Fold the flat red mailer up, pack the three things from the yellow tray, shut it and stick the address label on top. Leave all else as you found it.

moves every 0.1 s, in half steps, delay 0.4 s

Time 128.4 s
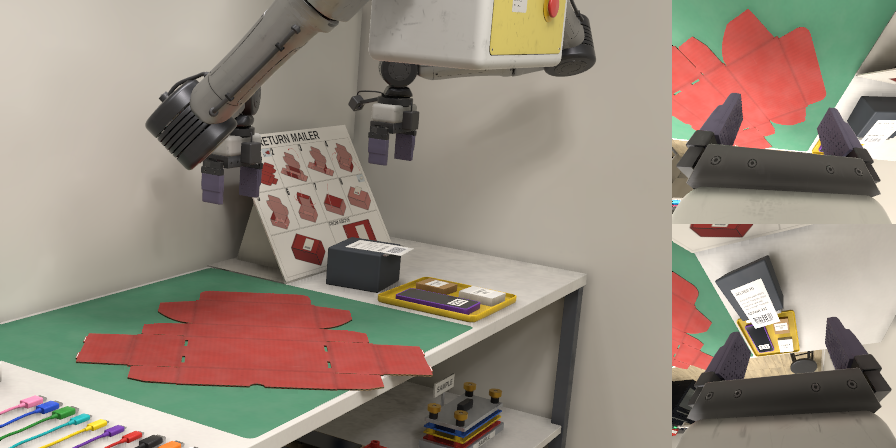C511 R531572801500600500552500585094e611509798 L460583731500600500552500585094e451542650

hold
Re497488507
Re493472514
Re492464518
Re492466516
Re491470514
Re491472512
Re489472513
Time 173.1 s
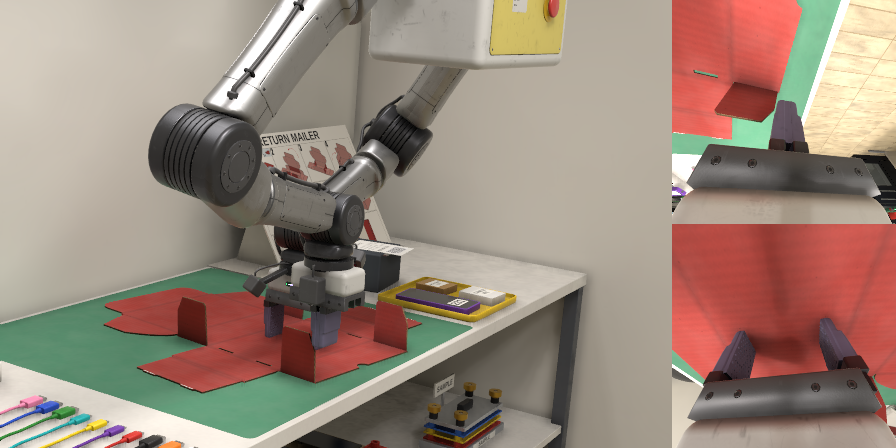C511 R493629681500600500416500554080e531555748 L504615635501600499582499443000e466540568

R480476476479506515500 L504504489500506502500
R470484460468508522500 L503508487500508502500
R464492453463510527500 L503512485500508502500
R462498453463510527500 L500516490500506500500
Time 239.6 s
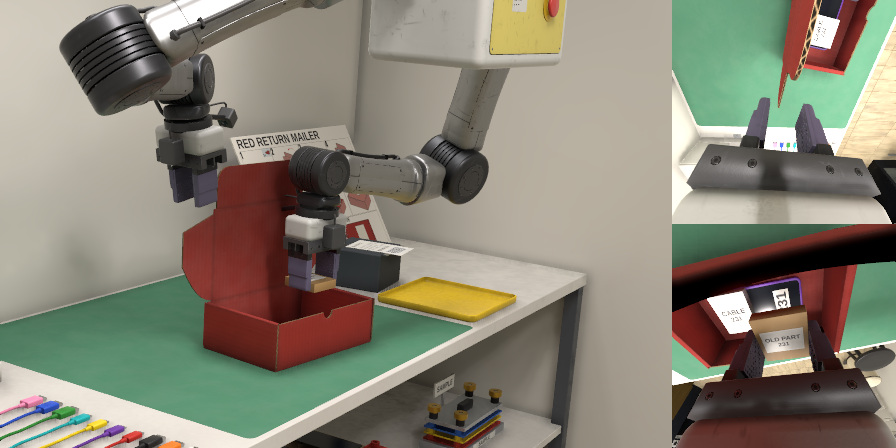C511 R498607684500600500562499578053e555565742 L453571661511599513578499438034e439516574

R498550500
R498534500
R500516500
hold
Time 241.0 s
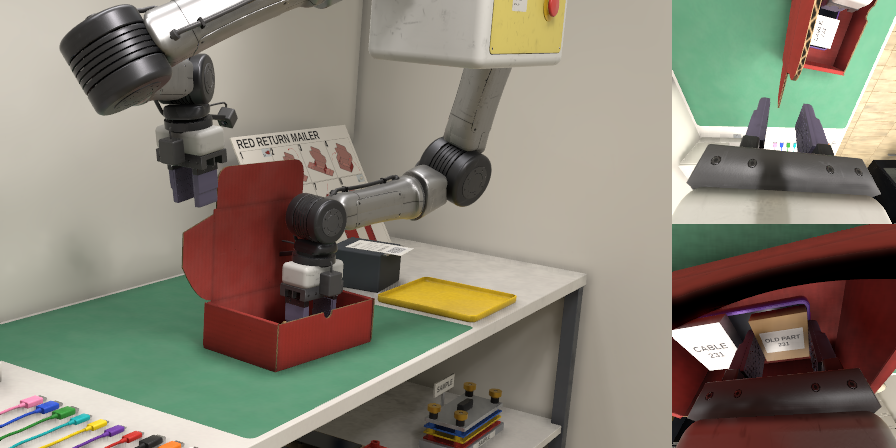C511 R498626684500600500562499578054e556565739 L453571661511599513578499438034e439515574

R500474500
R500448500500498500500
R502424501500494500500
R508402508499480502500e492490535
R516392515499464504500e485484551
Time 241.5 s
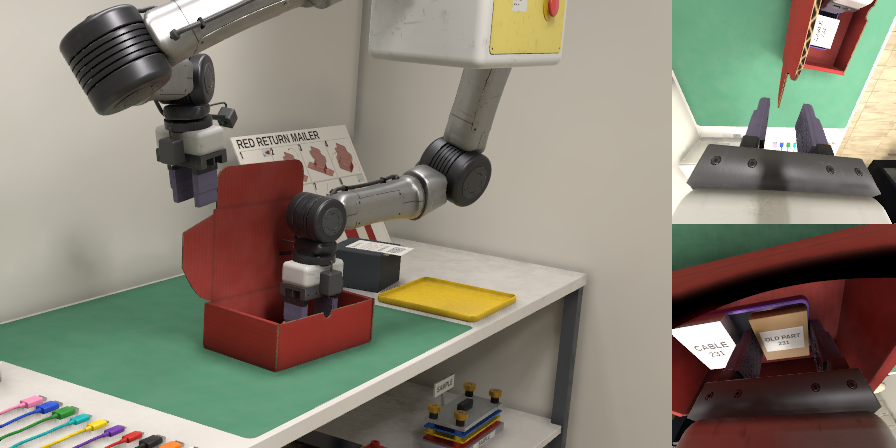C511 R498625684501600500562499578060e556565740 L453571661511599513578499438034e439515574

R522404524499452506500e483478559
R526422525499444506500
R526438525499440506500
R526448525499440506500
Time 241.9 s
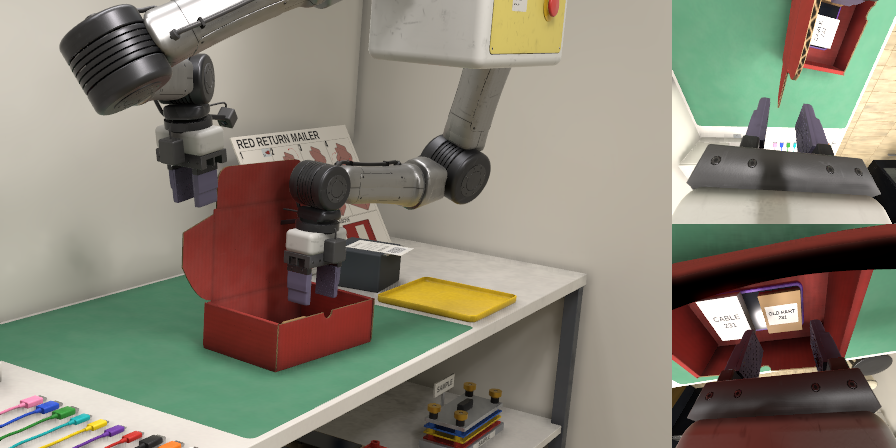C511 R499610685499600500557501582060e556564744 L453572661511599513578499438034e439516574

R523454527499440506500
R520456530499440506500
R514460534499440506500
R509462539497440507500
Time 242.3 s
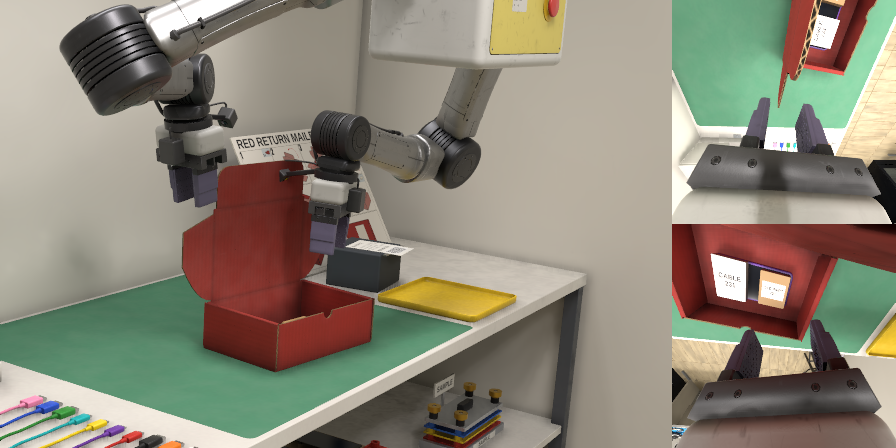C511 R504592690494600498521503598060e553559757 L453571661511599513578499438034e439516574

R499462548497440507500e486442573
R487462557499442506500e485432575
R471466567499446506500e492428572
R462472573499450504500
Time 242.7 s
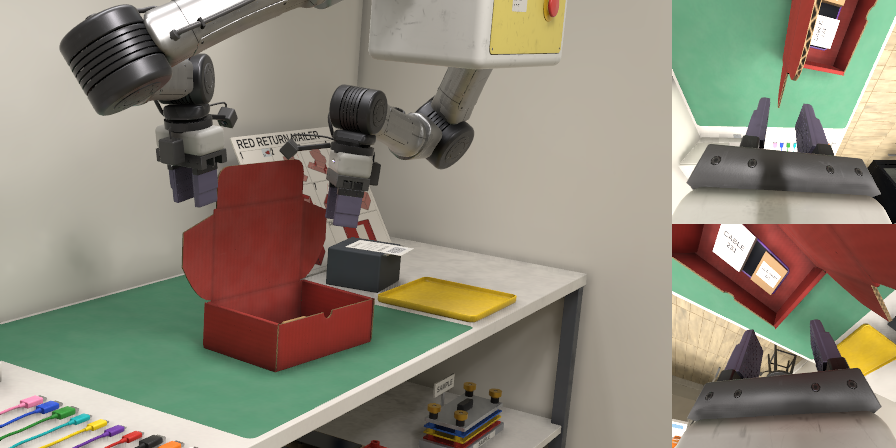C511 R508582696491599494476503597060e551552770 L453571661511599513578499438034e439516574

R462480565499460504500
R468484549499472504500
R481492525500486502500
R494498508500496500500
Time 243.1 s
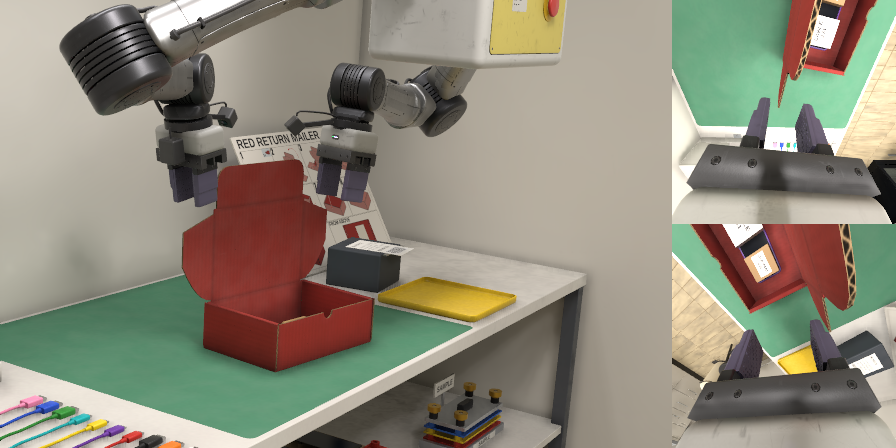C511 R505574708489599489438502578060e548538785 L453571661511599513578499438034e439515574

hold
hold
R500512500500500500460 L500510500500500500480
R500524500500500500460 L498524500
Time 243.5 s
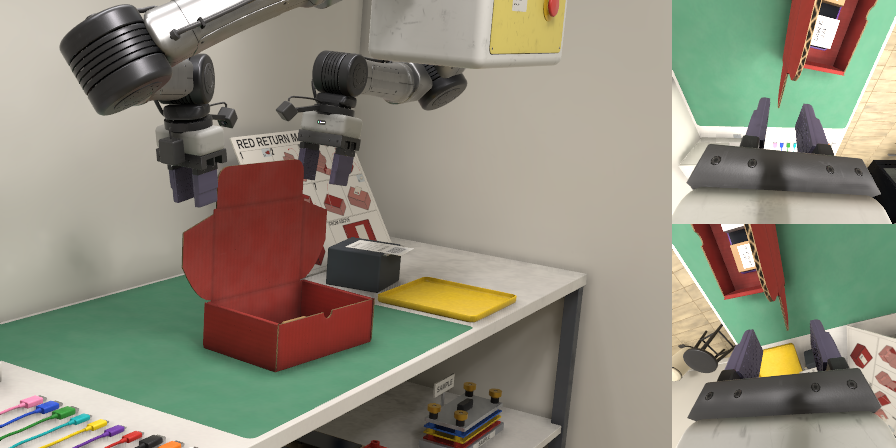C511 R498571719490598486422501563060e549528793 L453572661511599513578499438034e439515574

R502544500500500500460 L498544500500502500500
R502558500 L498558500
R502560500500500500460 L500556500500502498500
R500548500500500500466 L500546500500502498500
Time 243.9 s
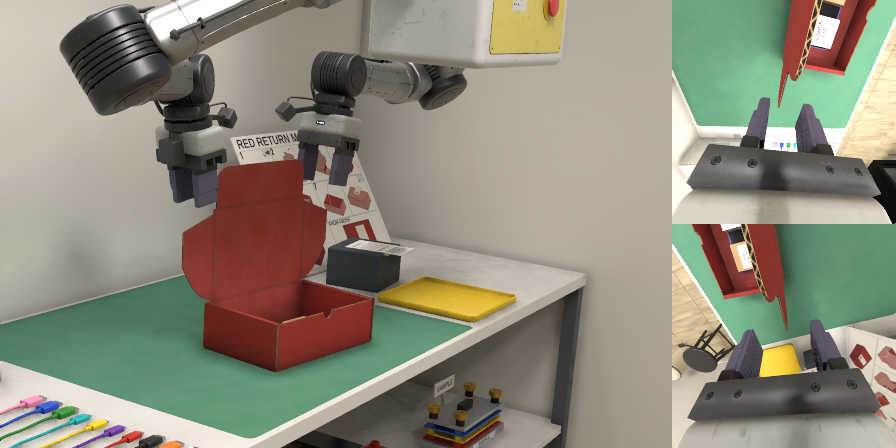C511 R498572719490598486422501562060e549528793 L453572661511599513578499438034e439516574

R500526500 L496524501
R500508500 L498508500
hold
hold
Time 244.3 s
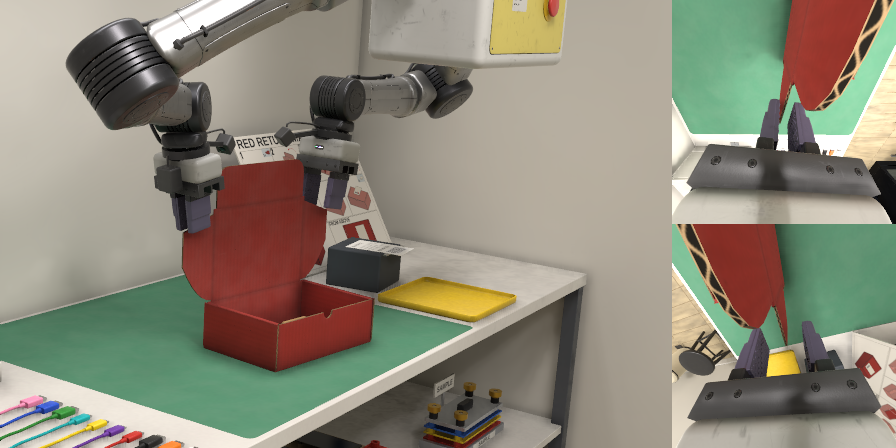C511 R499583719490598486422501562039e552532791 L452583661512598512577499437014e441520576

hold
hold
hold
hold
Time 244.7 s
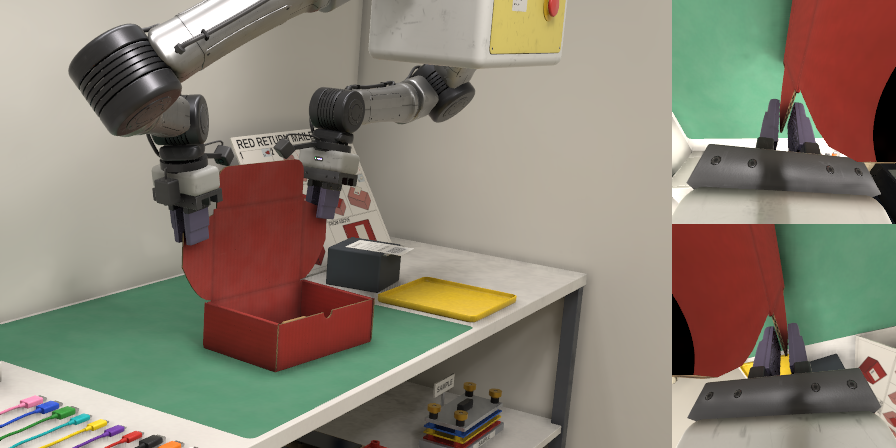C511 R499586719490598486422501562014e552533790 L452586661512598512577498436014e441521576

hold
L499498502
hold
L500500500
hold
R500500500500502500486 L501500498500498500486
R501500498500510500500 L503500497500488500500
R505500495500518500500 L507500496500478500500
R508500492500524500500 L511500493500472500500
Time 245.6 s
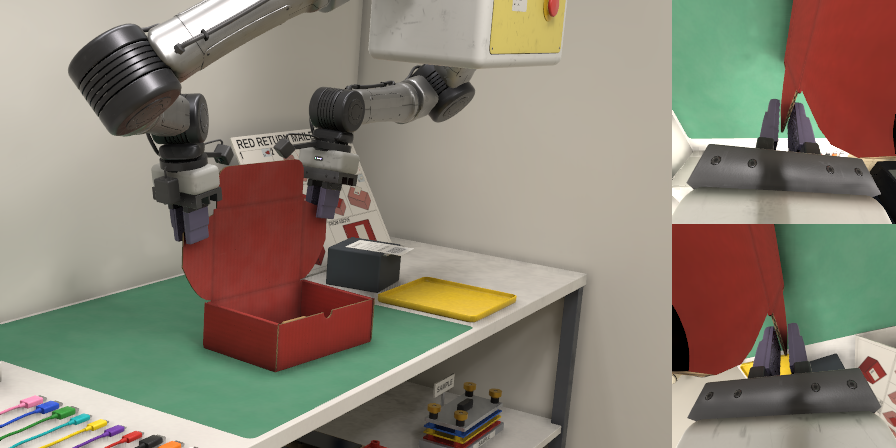C511 R499586719490598486422501562014e552533790 L452586661512598512577499436014e441521576

R508500492500528498500 L511500493500470500500
R508500490502534500500 L511500493500466500500
R509500488502540500500 L513500493498460500500
R510500483500550498500 L517500494498450500500
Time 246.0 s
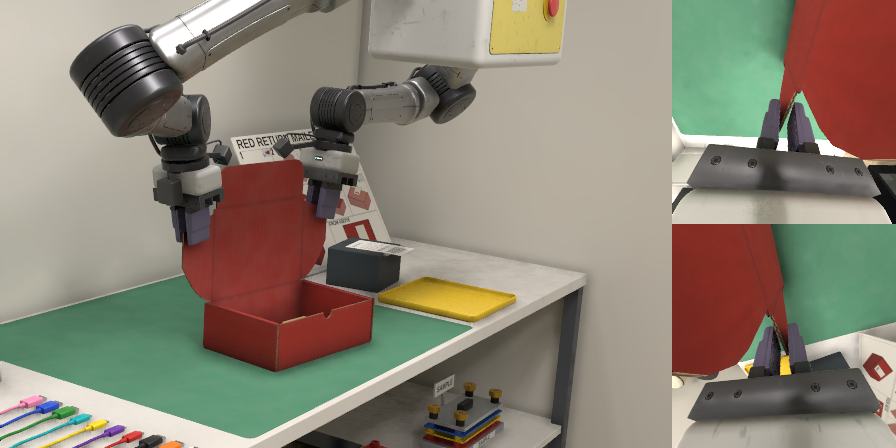C511 R499586718489598486426501568014e553534790 L453586661511598513582499443009e442521575

R509500479501558498500 L521500495498442500500
R509500475501562498500e505538462 L524500496498438500500
R504500474501564498500 L524500498498436500500
R500500475501566498500 L523500503498434500500
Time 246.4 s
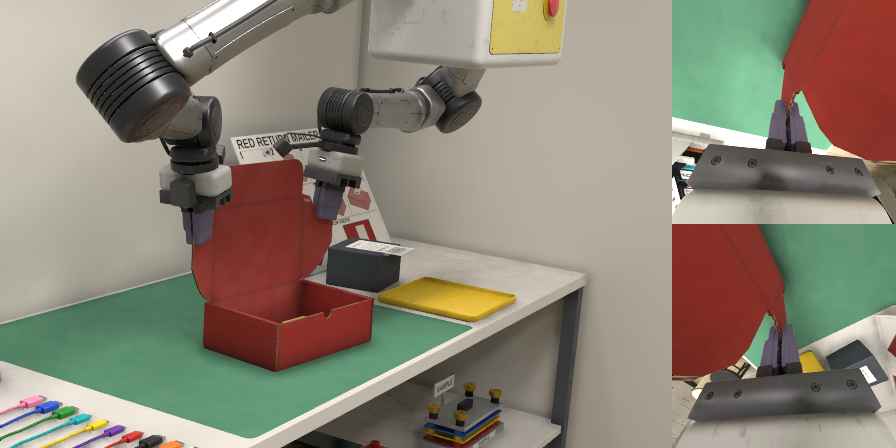C511 R501586716486599490445501584002e556539787 L455586660507598516594499465002e445523573

R500500475501566498500 L526500506498434500500
R498500474502564500500 L527500508500436502500e526536514
R496502474503564503500 L525502510501436504500
R496502474503562505500 L523502511503438505500
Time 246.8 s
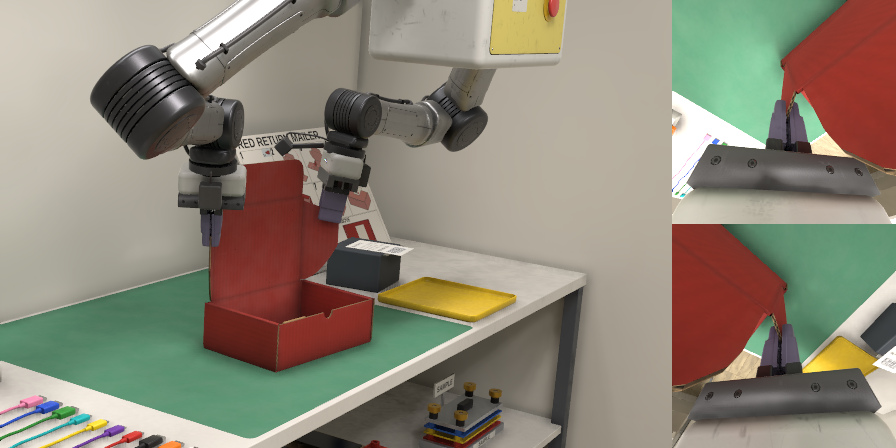C511 R502586712484599497487501599002e558547779 L460586659499599517600499510002e450527571

R496504474504556507500e503532442 L525504509506444507500
R498508474507550513500e504526448 L526508504511450510500
R504510474510542518500e511522452 L525510500516458515500
R510514475514530523500e516516461 L528514495521468518500
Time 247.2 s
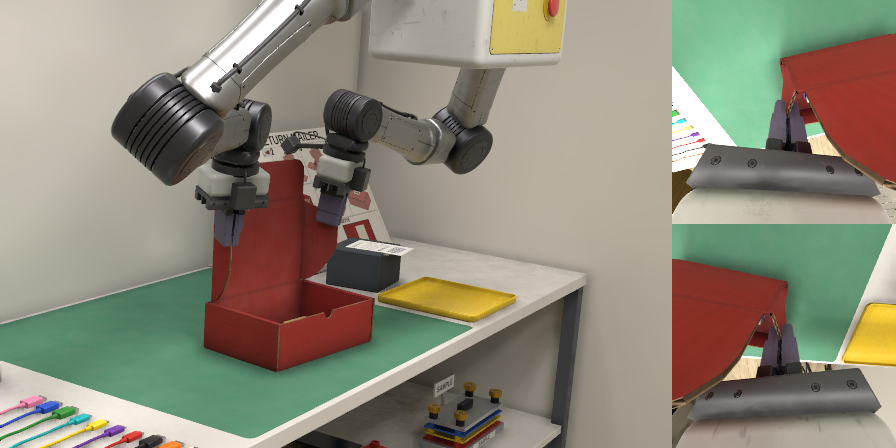C511 R502586706484599506536500593002e560556766 L465586660490598514583500555002e456535573

R515518476517520527500e518512471 L526518490524478521500
R519522477521510528500e518508479 L523522484524492525500
R524526480525500529500e517506486 L522526480523502529500
R524530482528494530500e523506486 L522530478522506534500
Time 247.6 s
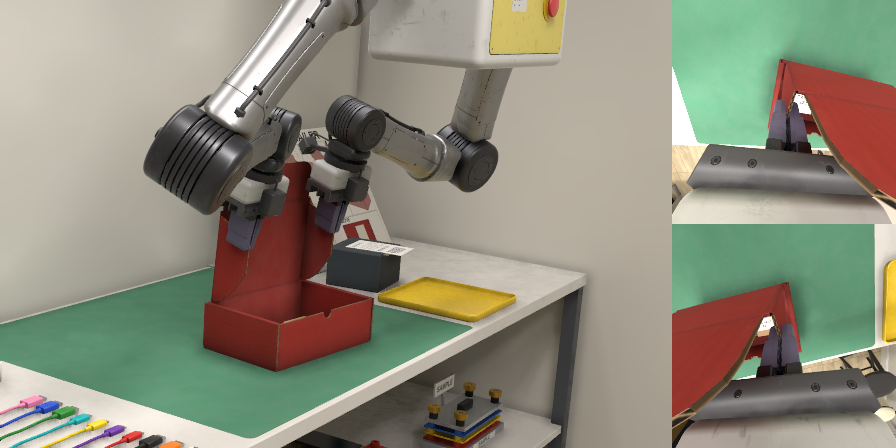C511 R502587701479596518568501573002e562562754 L470587661477596516557500582002e465543574

R525532484530492530500e540510476 L522534480522506534500
R523534486529492528500e555512464 L518536481522508534500
R520534487529492526500e558510459 L516536482520508534500
R516534490526494525500e547508464 L513534487518506531500
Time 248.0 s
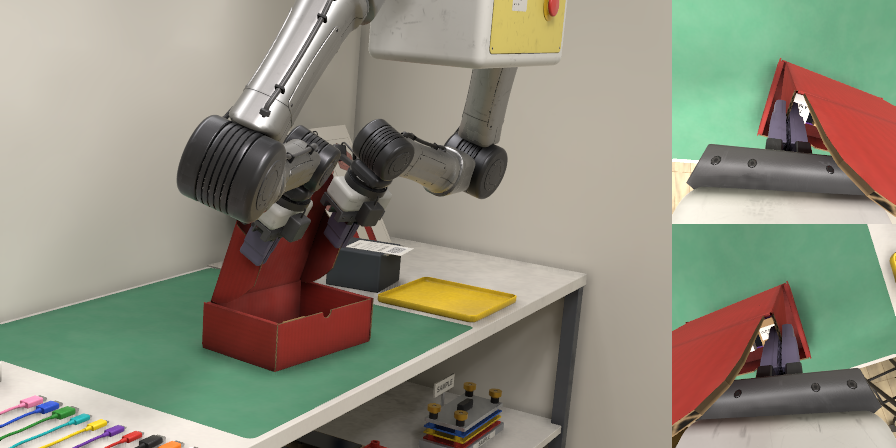C511 R506592696462586535574506568002e566564750 L475592659457585530550494587002e475543566

R513530493524496523500e525506474 L510532489517504527500
R507524496519498518500 L507526494515502521500
R503518497513500513500 L505520497511502514500
R501510498 L504512499506500507500
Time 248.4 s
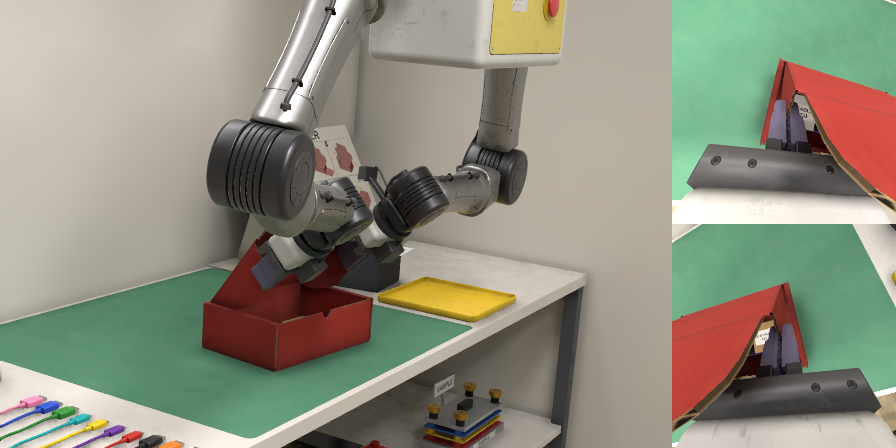C511 R511599693442565549568506573002e576566743 L479599655439565546556494583002e484542560

R500504500502500501500
R498500500500500500500
hold
L500500500498500500540
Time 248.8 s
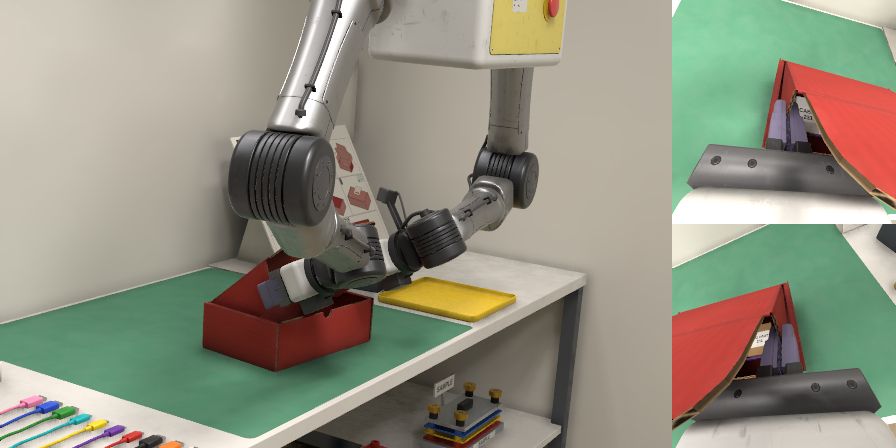C511 R513604692432548555566505575002e579567739 L481604653430548553558495581002e489544560

L502500500498500500540
L504498499500500498540
L505498497500500498540
L505496495500500500540
L511490485500502500537
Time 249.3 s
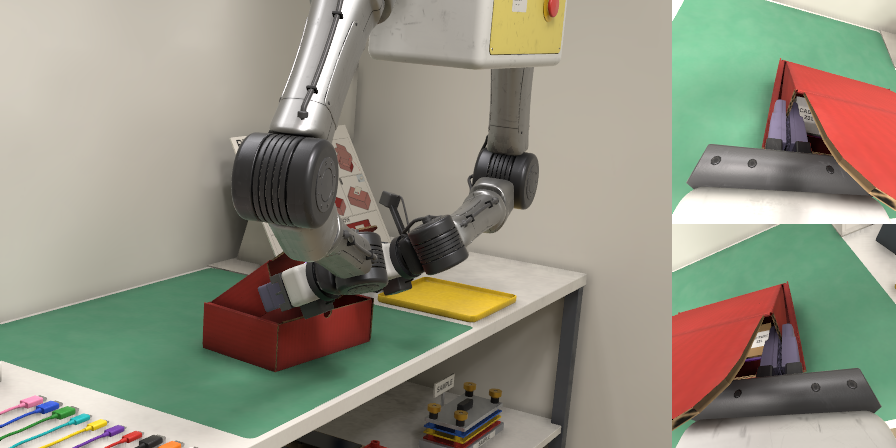C511 R513605692432547556565506575002e579567739 L481605653429546554558495581002e490544560

L514482472498504499500
L494480450493510496500
L470482435488520491500e435422452
L452480444480534484500
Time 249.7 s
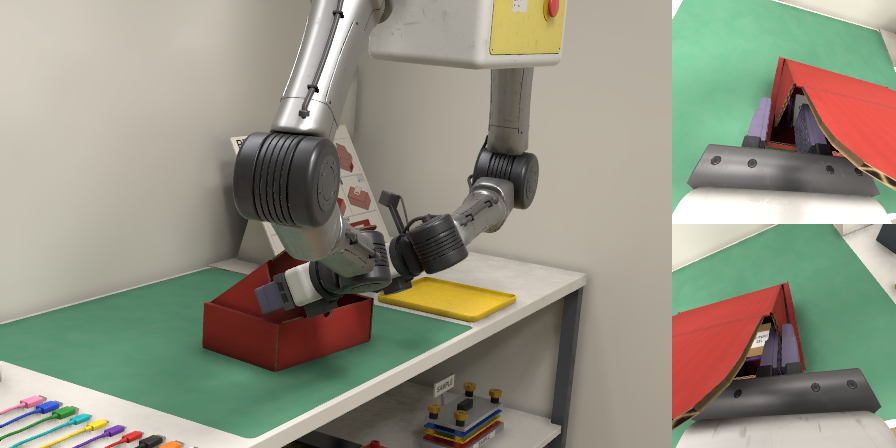C511 R513605692432547556565505575002e579567739 L483604652430547554558494581037e490544559

L449476467473544480500
L455474494470548478500
L468474512472546478500
L476474518475544479500
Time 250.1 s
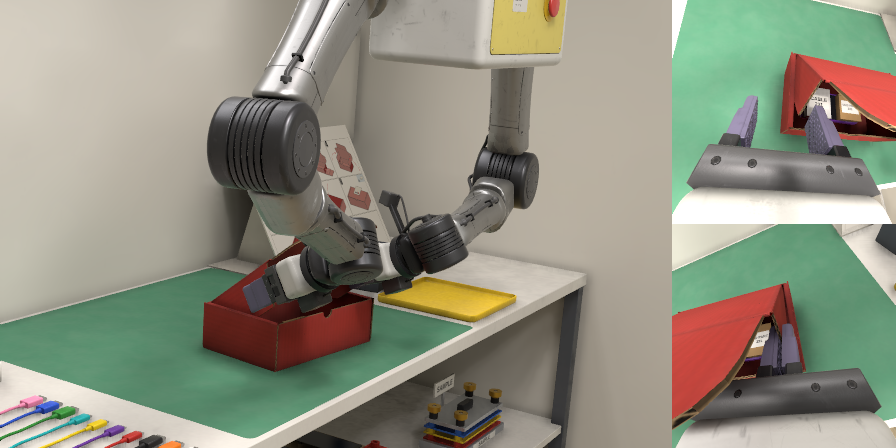C511 R513605692432547556565505575002e579567739 L480600641439554558567496574060e484534552

L480476519475540479500
L482480521477538481500
L483482523477538481500
L485484524475540481500
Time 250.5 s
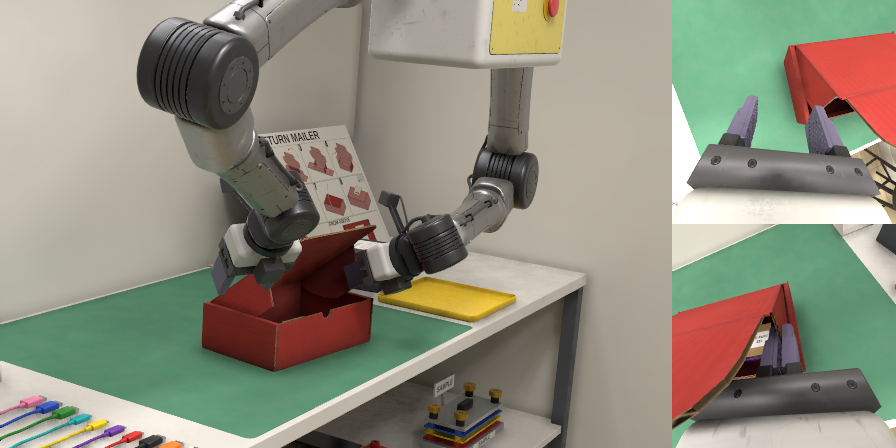C511 R513605692432547556565505575002e579567739 L472594640470574560588497548060e466516548

L488486529475542479500
L492492537475544479500
L497498548472546478500e434512586
L503504557470548476500
